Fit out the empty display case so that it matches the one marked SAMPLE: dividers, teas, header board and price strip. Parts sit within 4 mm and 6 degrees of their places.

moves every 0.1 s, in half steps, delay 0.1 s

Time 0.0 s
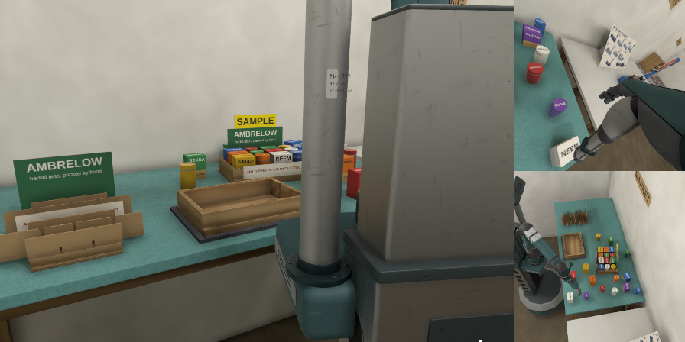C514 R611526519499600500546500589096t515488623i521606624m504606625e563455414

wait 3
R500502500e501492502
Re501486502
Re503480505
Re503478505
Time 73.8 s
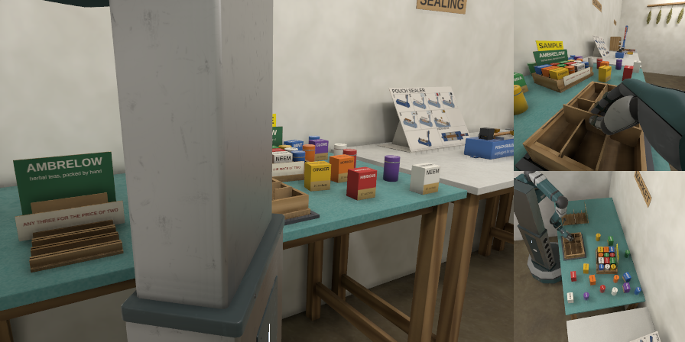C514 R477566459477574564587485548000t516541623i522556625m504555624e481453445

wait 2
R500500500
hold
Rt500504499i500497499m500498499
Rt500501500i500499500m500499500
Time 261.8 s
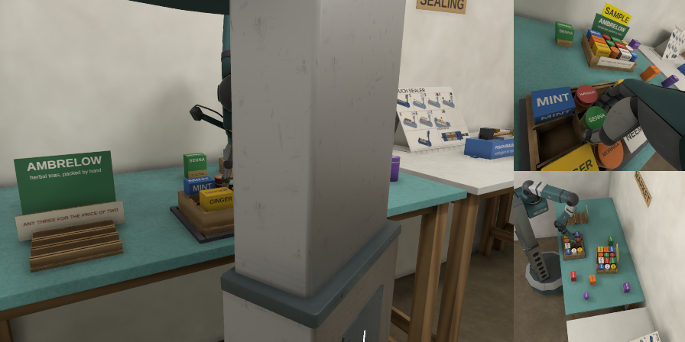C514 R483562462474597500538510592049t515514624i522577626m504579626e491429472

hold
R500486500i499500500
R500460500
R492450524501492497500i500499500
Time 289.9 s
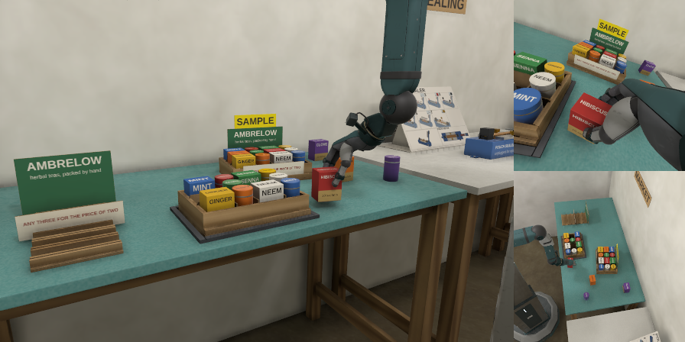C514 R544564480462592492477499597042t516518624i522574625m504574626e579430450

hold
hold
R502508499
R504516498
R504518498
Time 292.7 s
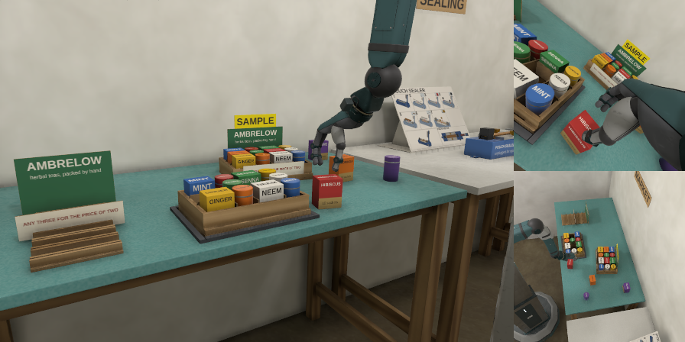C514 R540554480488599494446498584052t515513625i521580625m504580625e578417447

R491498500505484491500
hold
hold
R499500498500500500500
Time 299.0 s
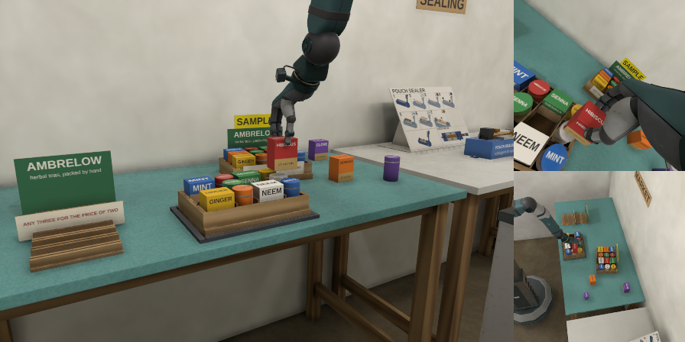C514 R511538480493600498460499592042t515518624i521575625m504575625e547406423

B511500531
hold
R507500504
hold
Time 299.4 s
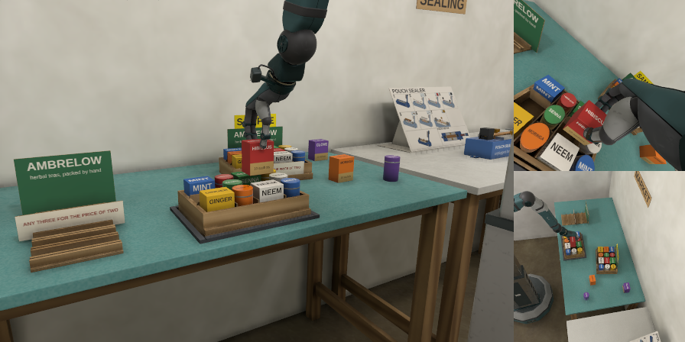C514 R497538469494600498452499588042t515518624i521575625m504575625e539406416

hold
hold
hold
hold
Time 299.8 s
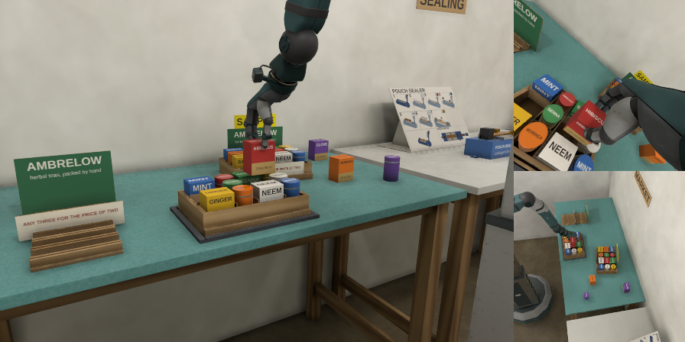C514 R498538470494600497453499588042t515518624i521575625m504575625e539406417

hold
hold
R491504495504498501500
R487510490506496503500
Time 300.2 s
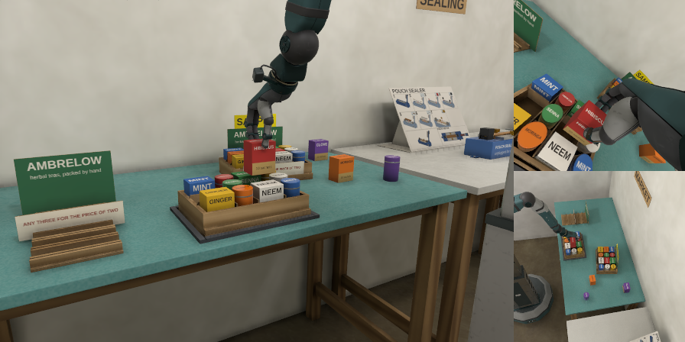C514 R499538470494600497453499588042t515518624i521575625m504575625e539406417

R489522492
R494532497
R499536499
R501528499
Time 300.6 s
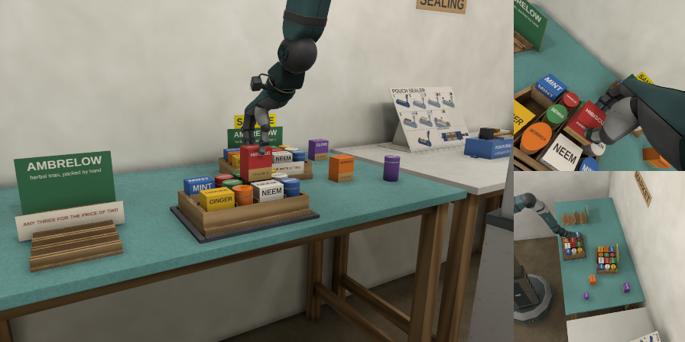C514 R497542469493600500451497587042t515518624i521575625m504575625e537410417

R500516500
hold
hold
hold
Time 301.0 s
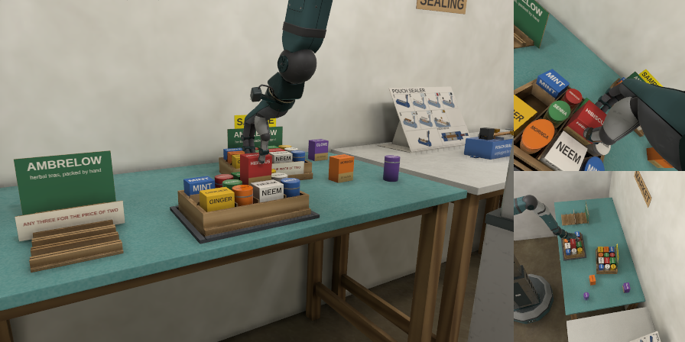C514 R497546469493600500451497587042t515518624i521575625m504575625e537414418

R501510499
R500522497
R499536499
R499542501
R500538500
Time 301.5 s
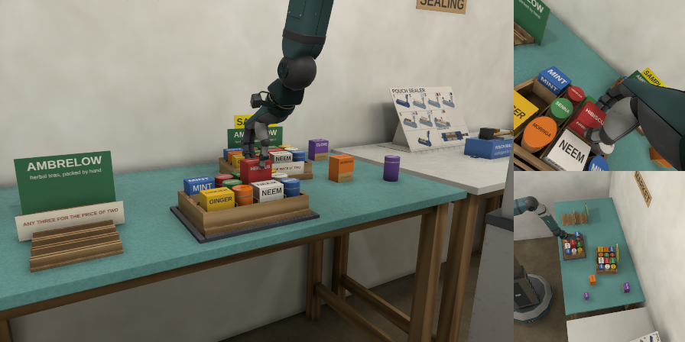C514 R497551469493600500451497587042t515518624i521575625m504575625e536418418

R500530500
R500516500
R501506499
hold
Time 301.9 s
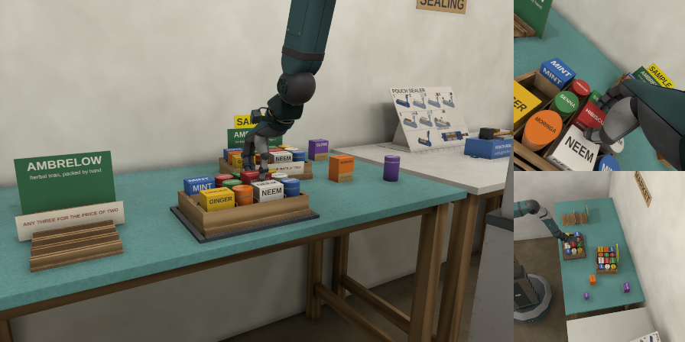C514 R496557469493600500451497587042t515518624i521575625m504575625e536424419

hold
Rt500506500i500497500m500498500
Rt500502500i500499500m500499500
Rt500499500i500501500m500501500
Rt500496500i500503500m500503500
Ri500503500m500503500
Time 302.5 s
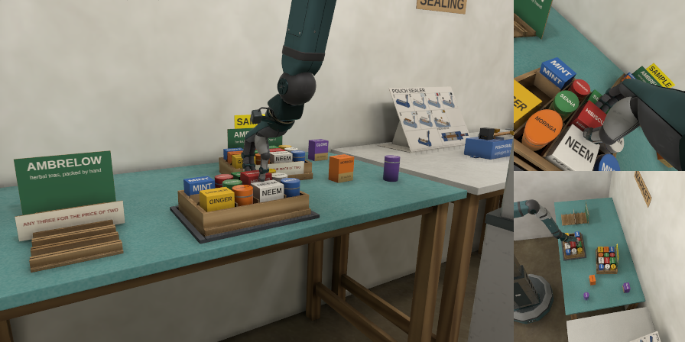C514 R497557469493600499451497587044t515517624i521576625m504576625e536424419

hold
hold
Rt500498500
R500496500t500497500
R500478500
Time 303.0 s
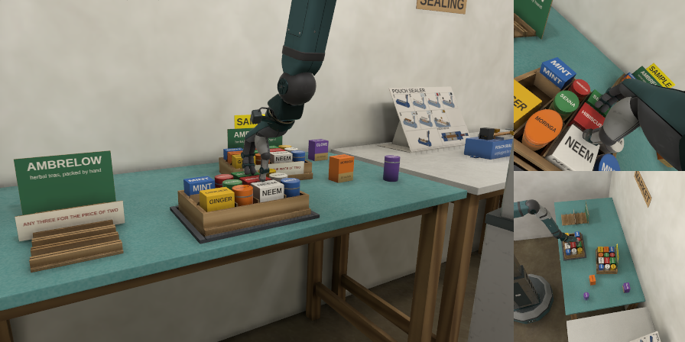C514 R497557469493600499451497587048t515515624i521579625m504579625e536424419

R502458507
R514464541501500496500t501500500m500501500
R527486579503500491500t500501500i500501500
R535504603503500489500
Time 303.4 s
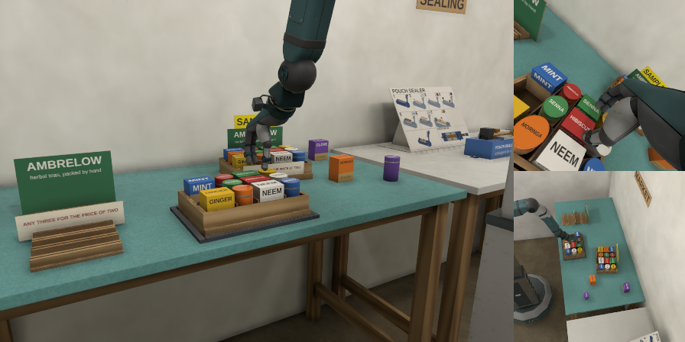C514 R499551474495600500451497587051t515513624i521579625m504579625e538419419

R536510607503500489500
R534510594504500490500
R531508580503500491500
R525506560503500494500
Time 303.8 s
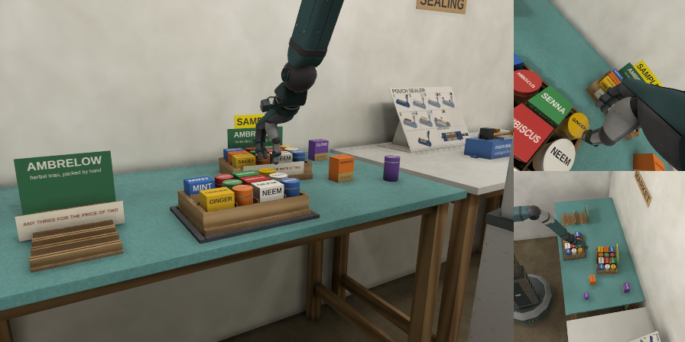C514 R506553495502600502451499587051t515514624i521580625m504580625e544428424

R515506542501500496500
R509502522
hold
hold
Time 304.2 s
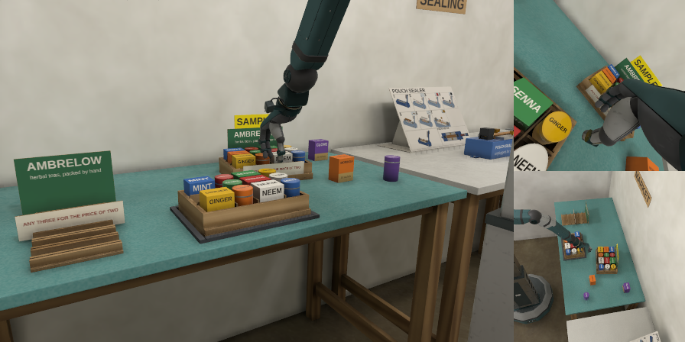C514 R509554502505600502451501587051t515514624i521580625m504580625e547434426

hold
B499500500
B493500500
B482500500
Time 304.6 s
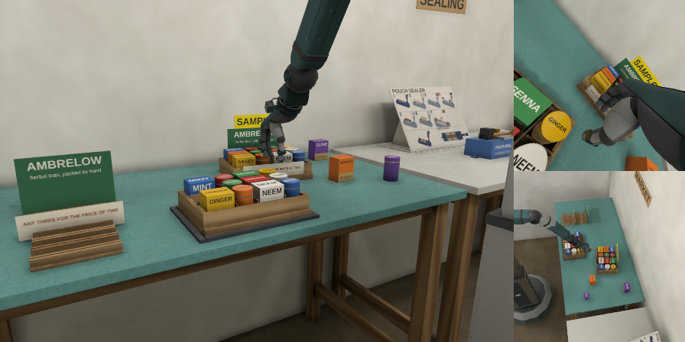C514 R509554502505600502451500587051t515514624i521580625m504580625e548434426

B468500498
B456500494
B447501494
B440501495
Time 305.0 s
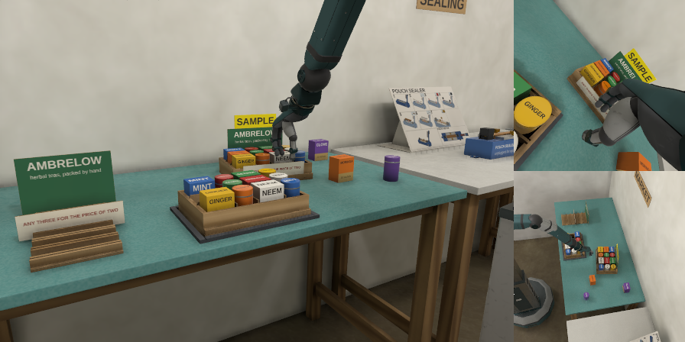C514 R519554510505600503450500587051t515514624i521580625m504580625e557434432

B436501496
B434501498
B436501498
B441501499
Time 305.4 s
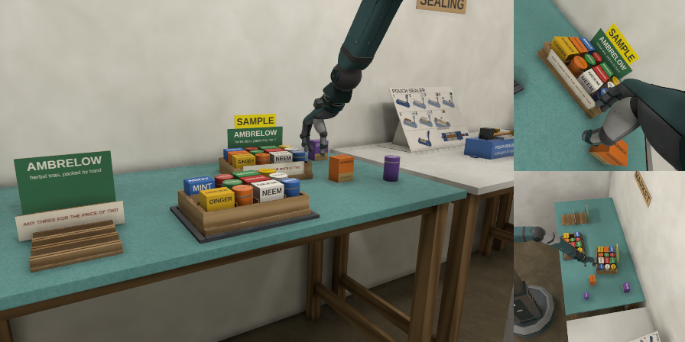C514 R543554526505600502451500587051t515514624i521580625m504580625e579434447

B450501499
B459501500
B471501501
B484501502
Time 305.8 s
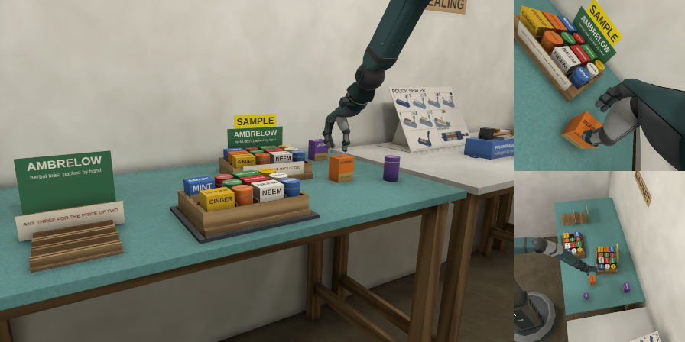C514 R560554537505600502451500587051t515514624i521580625m504580625e597434460

hold
hold
hold
hold
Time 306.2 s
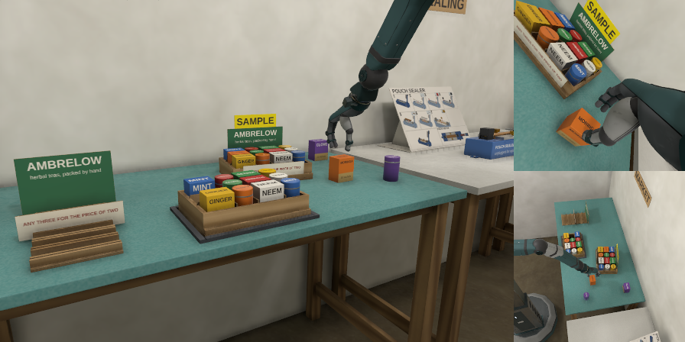C514 R561554538505600503451500587051t515514624i521580625m504580625e600434462

hold
hold
hold
R507518498t500497500i500503500m500503500 B500500500
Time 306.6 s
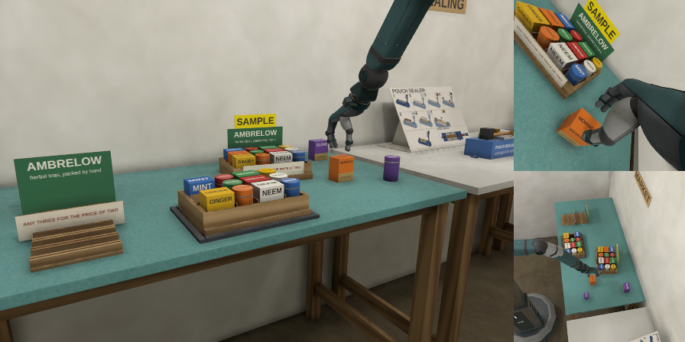C514 R561554538505600503451500587051t515514624i521580625m504580625e600434462

R513536498501500499500
R510542498
R503536500
R500522500
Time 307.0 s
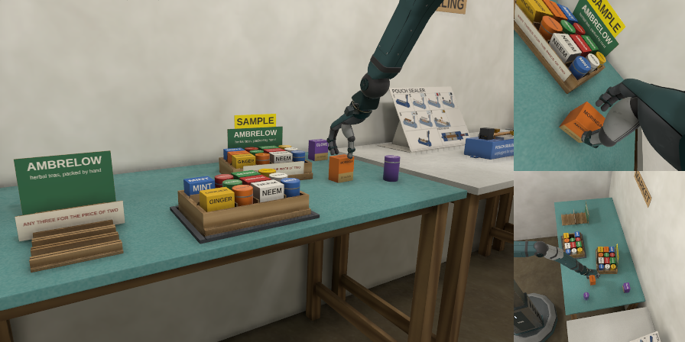C514 R563560538506600503451500587056t515511624i521582625m504582625e601439462

hold
R500500500
hold
Rt500506500i500495500m500495500
hold
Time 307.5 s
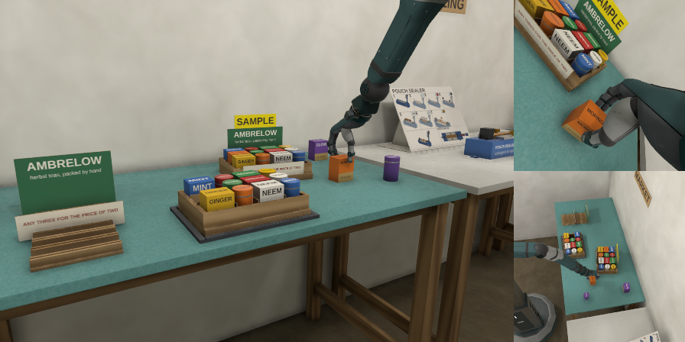C514 R563562538506600503451500587056t515511624i521582625m504582625e601442462

Ri500495500m500495500
Rt500504500i500495500m500495500
Rt500504500i500495500m500495500
Rt500499500i500499500m500499500
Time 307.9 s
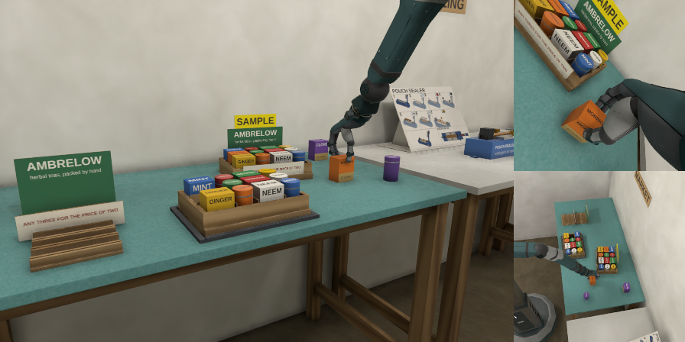C514 R563562538506600503451500587044t515517624i521576625m504576625e601442462

Rt500504500i500499500
Rt501508499i500497499m500499499
R500496500
R500474500t500508499i500494499m500496499
R500444500
R500410497
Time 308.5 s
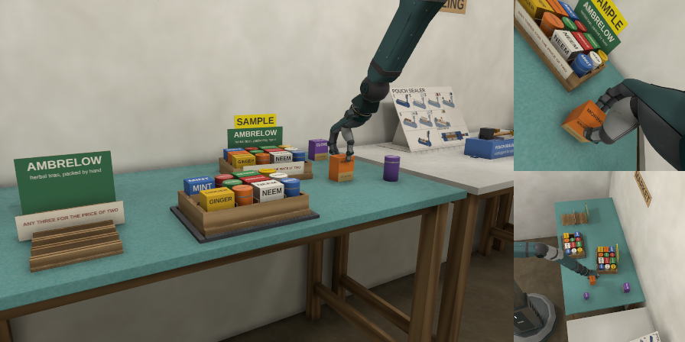C514 R563561538506600503451500587042t515518624i521575625m504576625e601440462

R501394487500498500500
R501414450499496499500
R501448409499494499500
R501474395499492499500
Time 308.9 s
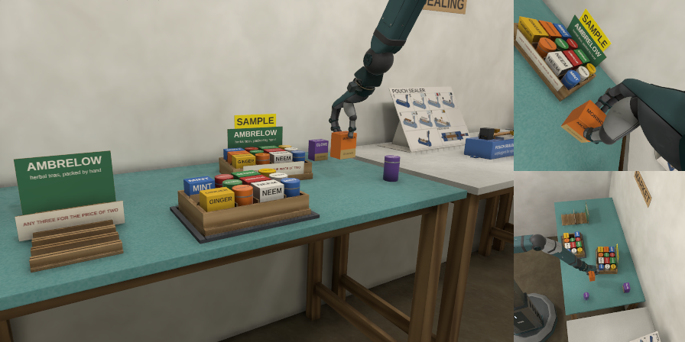C514 R563542534505600504450500586042t515518624i521575625m504575625e601419461

R501488404500492500500
R500496428
R501498450497496500500
R500498475
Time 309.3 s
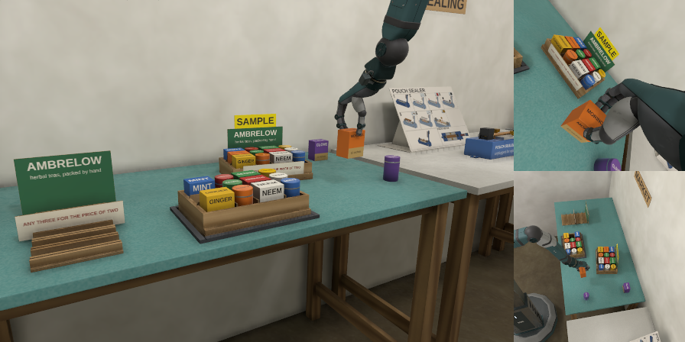C514 R563538515505600504445499584042t515518624i521575625m504575625e598407456

R498500490
hold
hold
hold
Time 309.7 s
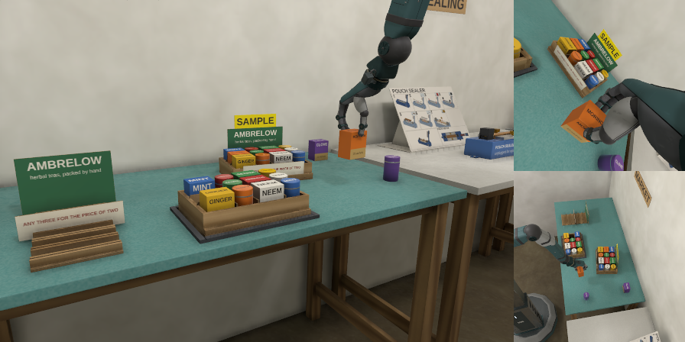C514 R563538512505600503445500583042t515518624i521575625m504575625e597405456

B504500499
B512500499
B521500498
B530500497
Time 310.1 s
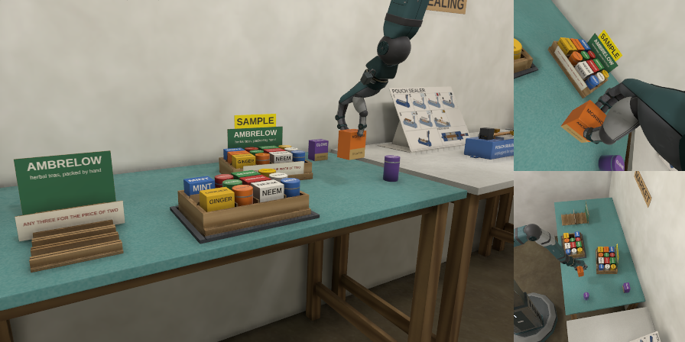C514 R562538511505600503445500583042t515518624i521575625m504575625e596405455

B538500495
B545500494
B552499493
B558499493
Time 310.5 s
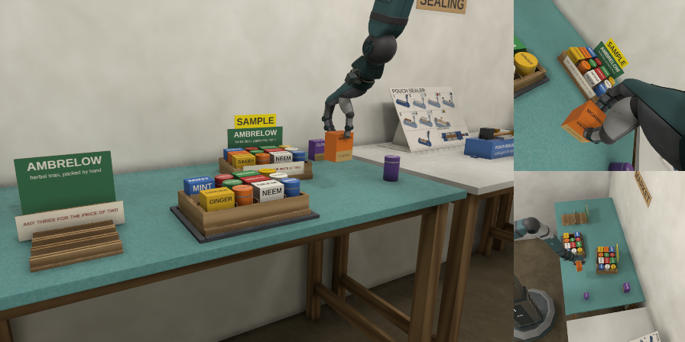C514 R550538503505600503445500584042t515518624i521575625m504575625e584405447

B563499494
B567500496
B571500495
B572499493
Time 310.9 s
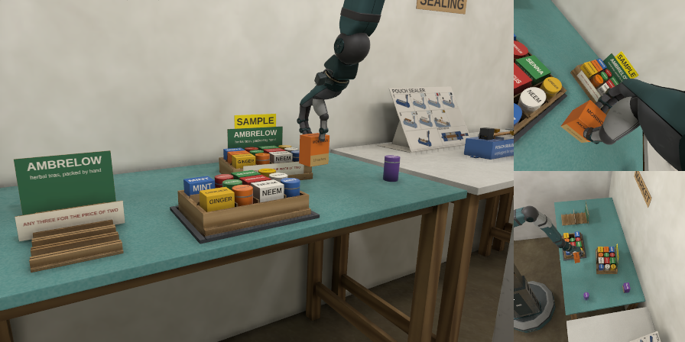C514 R531538490505600503447500585042t515518624i521575625m504575625e563405433

B573499491
B573499494
B572500495
B569500494
